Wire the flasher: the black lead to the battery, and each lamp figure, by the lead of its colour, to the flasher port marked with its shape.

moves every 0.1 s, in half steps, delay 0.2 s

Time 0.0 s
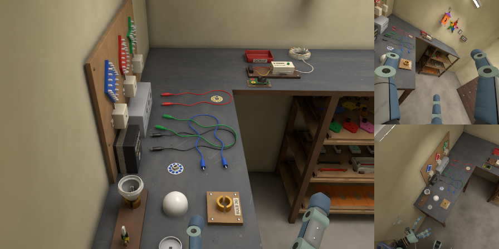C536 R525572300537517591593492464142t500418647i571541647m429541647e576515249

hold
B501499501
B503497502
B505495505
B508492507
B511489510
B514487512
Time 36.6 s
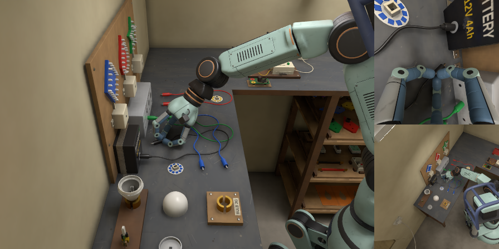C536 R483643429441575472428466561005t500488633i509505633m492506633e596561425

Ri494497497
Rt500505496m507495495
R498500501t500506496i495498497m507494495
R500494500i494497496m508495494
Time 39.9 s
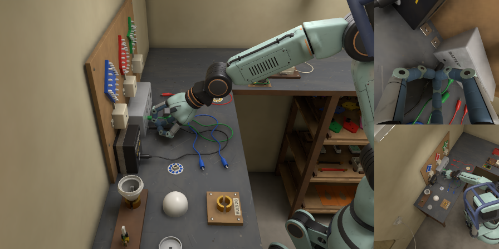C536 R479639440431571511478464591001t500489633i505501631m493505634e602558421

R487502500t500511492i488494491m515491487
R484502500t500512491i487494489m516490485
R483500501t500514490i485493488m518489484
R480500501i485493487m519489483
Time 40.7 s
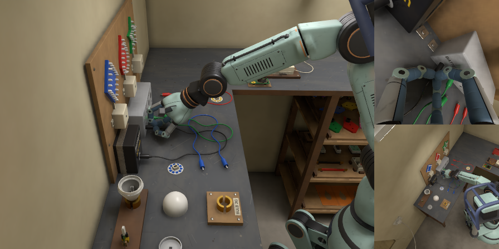C536 R477639440431571511477464591001t500489633i504501631m492505634e598559421

R498500501t500499500i499500500m501500500
R498502501t500498500i502501500m498501500
R498502501t500495500i504502500m496502500
R501502502t500488501i514509501m489506500
R503498500t500490499i517511501m489506499
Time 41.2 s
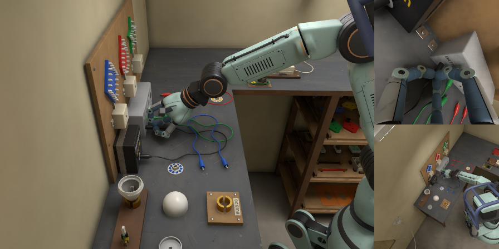C536 R477639440430571511478464591002t500488633i505501631m492505634e599559421

R507488499i517511501
R511480501t500498499i507505501m496502499
R518470509500498500500i501501501
R519466518499496498500
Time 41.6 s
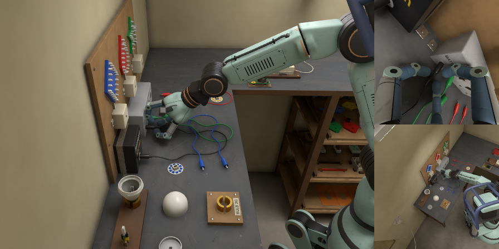C536 R477638440430571511478464591028t500477633i519511631m482511633e600558421

R521466532499494498500
R519474546500490497500
R519484565500486497500
R518490583500484497500
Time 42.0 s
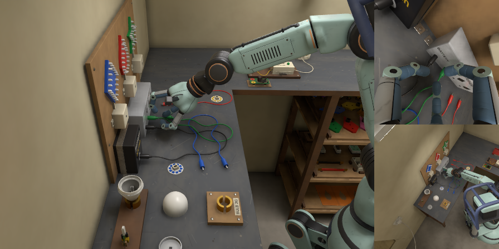C536 R481631444431571509475465590031t500477633i521512632m480511633e605556421

R518496596501482494500
R516500600501480494500
R512510595500482497500
R507522582500486497500
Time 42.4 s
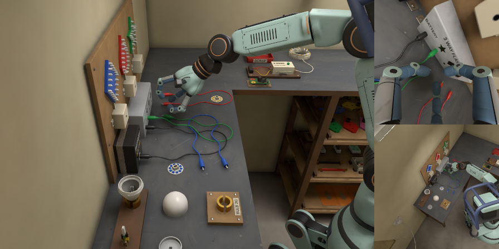C536 R486629461432574501464466587030t500477633i520512632m480511633e604558425

R498532555500490497500
R492538532502492499500
R493532513
R495522504
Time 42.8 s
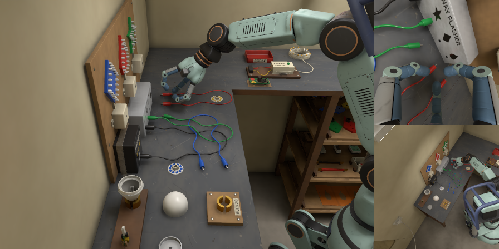C536 R487633478434575493453467582030t500477633i520512632m480511633e597564434

R497512500
hold
hold
hold
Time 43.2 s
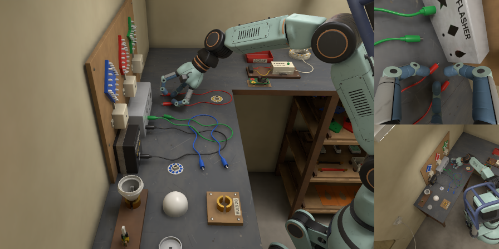C536 R486638480435575492451466581030t500477633i520512632m480511633e595566436

R499506496t500506500i496498500m504497500
R501516494
R502522496m504498500
R500522500t500504500i496498500m505498500
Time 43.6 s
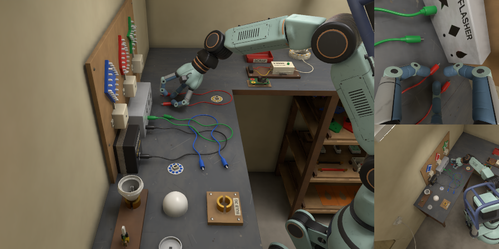C536 R486639480435575492451466581026t500479633i519511632m482510633e595566436

R500516500t500503500i496498500m505498500
R500510500t500503500i496498500m504497500
R500506500t500504500i496498500m504497500
Rt500504500i496497500m504497500
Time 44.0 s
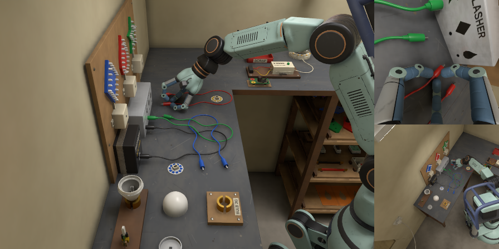C536 R486643479435575492451466581016t500485633i515509632m487508633e594567437

R498506501t500504500i496497500m505498500
R498506501500498500500t500504500i496497500m505498500
Rt500499500i496498500m500499500
R498504501t500500499i499500499m501498498
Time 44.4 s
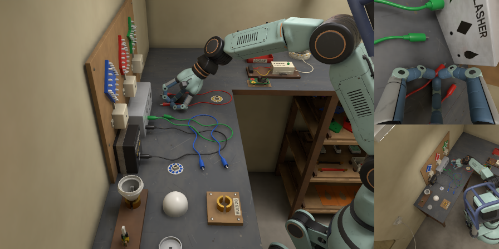C536 R486643479435575492451467581006t500489633i510506632m491506633e594567437

Rt500505496i493497495m508495493
Rt500504497i496498497m506497495
R500502500m506496496
R500498500t500505498i497498499m505495496
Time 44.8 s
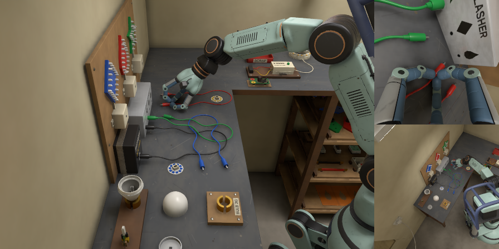C536 R486644479435575491451467580004t500489632i508505631m492505633e594567437

R500492500t500505497i497498498m506495495
R500484500i496498497m507494494
R500476500500502500500t500506496i495498497m508493493
R502472499500504500500
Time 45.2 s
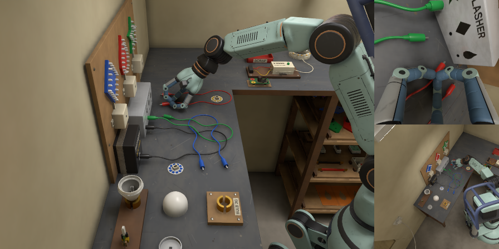C536 R486642479435575491451467580002t500490632i506503630m493506633e594567437

R500470497500508503500
R500472497501514504500t500508495i494497495m510492491
R495482494499518506500i493496495m511492491
R490494490499520506500t500509494i492496494m512491490
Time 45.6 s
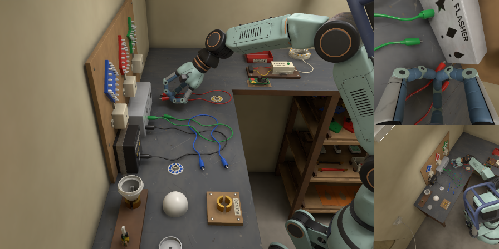C536 R486636479434575495455466583001t500490632i506503630m493506633e596565435

R487510493499520506500t500509494
R486520496501518504500i491496493m513490489
R488522497501510504500
R492518499
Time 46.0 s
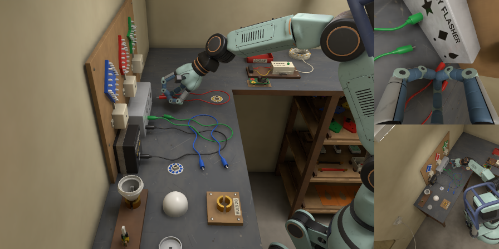C536 R484636478430572504469465588001t500490632i506503630m493506633e598563432

R496510501
hold
hold
hold
